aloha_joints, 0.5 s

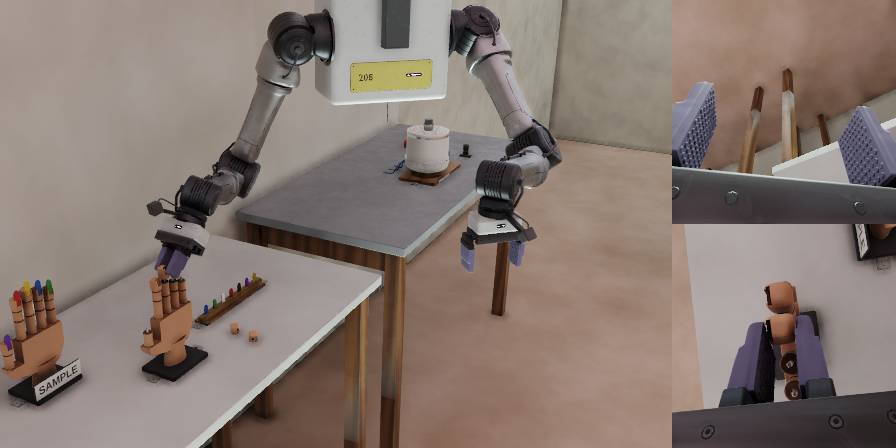R joints -15 19 30 111 5 -66 26, 360 -578 1010, 48 -50 -73, -70 -71 3, 19. L joints 48 9 -51 73 40 -101 45, 576 53 1051, 0 0 -100, 0 -100 0, 94. Torso joints 563. Camera 1875 -636 1719, -89 25 -38, 27 96 0
[0.837, 0.149, -0.883, 1.283, 0.706, -1.762, 0.779, 1.00, -0.254, 0.336, 0.519, 1.931, 0.088, -1.158, 0.453, 0.20, 0.563]

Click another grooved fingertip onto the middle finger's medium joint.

[0.837, 0.151, -0.882, 1.285, 0.707, -1.764, 0.779, 1.00, -0.255, 0.320, 0.509, 1.890, 0.074, -1.112, 0.453, 0.00, 0.563]
